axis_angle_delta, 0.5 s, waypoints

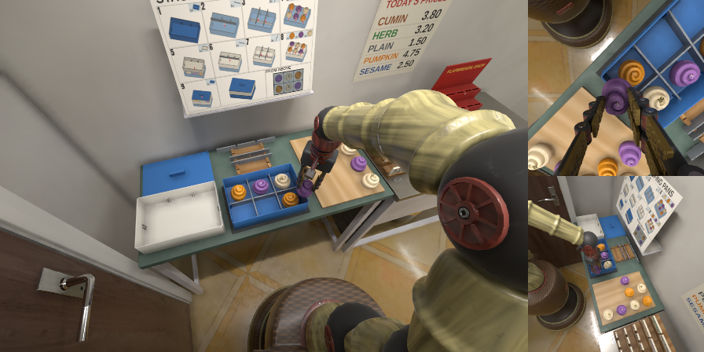R 461 27 124, 4 4 -100, 45 89 6, 36. Base. Camera 47 190 769, 57 -2 -82, -3 -100 0

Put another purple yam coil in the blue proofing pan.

position: -3.3 13.9 -0.5; rotation: 0.53 -0.04 -0.84 1.9; gripper: 3.4
base: 0.0 0.0 0.0
